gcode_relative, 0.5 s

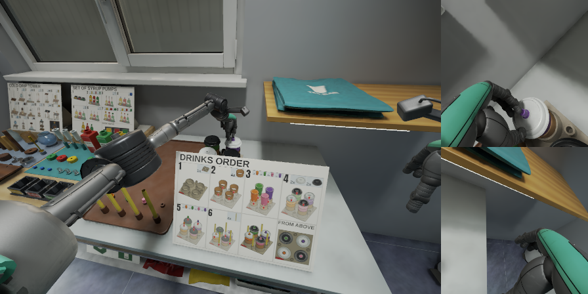R 423 -285 295, 0 0 -100, 89 -46 0, 96, tips 15 -12 123, 21 106 124, 4 106 125, -13 107 122, -28 104 102. L 733 156 159, 0 -1 -100, -99 14 0, 22, tips 15 -27 124, 23 -63 124, 6 -66 125, -10 -40 66, -22 -39 59. Base. Camera 121 23 553, 77 23 -59, 27 -96 -2

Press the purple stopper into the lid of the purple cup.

T2 G91 G1 X-17.5 Y29.2 Z36.7 A0.1 B-0.2 C-0.8 S29.1
T2 M100 (thumb) -0.2 1.1 0.0
T2 M100 (index) -0.2 -3.3 0.7
T2 M100 (middle) 0.0 -1.1 1.0
